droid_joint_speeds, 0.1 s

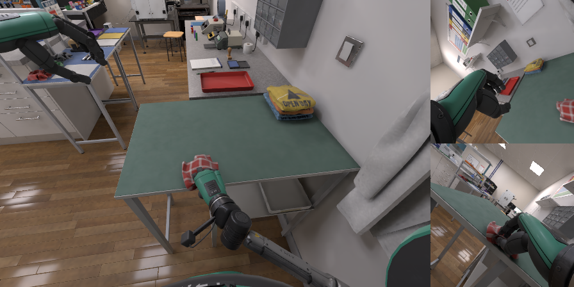R joints -6 27 -47 120 -44 -42 60, 394 -2 922, 56 17 -81, 77 25 59, 0, tips 17 45 122, 21 59 126, 3 58 125, -13 52 122, -28 54 109. L joints 37 46 -1 115 86 -73 -15, 478 189 1271, 34 -40 -85, -54 66 -53, 33, tips 14 -23 124, 21 -71 125, 4 -71 125, -13 -72 122, -27 -74 109. Torso joints 365. Base. Head -8 45. Camera 92 -11 1423, 68 -10 -72, -14 -99 0

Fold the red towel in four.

[0.15, -0.02, -0.12, -0.05, 0.10, -0.04, 0.02, 1.00, 0.000, 0.000, 0.000, 0.000, 0.000, 0.000, 0.000, 0.000, 0.000, 0.000, 0.000, 0.000, 0.000, 0.000, 0.000, 0.02, 0.00, -0.01, -0.01, 0.00, 0.00, 0.01, 0.65, 0.000, 0.000, 0.000, 0.000, 0.000, 0.000, 0.000, 0.000, 0.000, 0.000, 0.000, 0.000, 0.000, 0.000, 0.000, -0.003, 0.000, 0.000, 0.00, 0.00, 0.00]
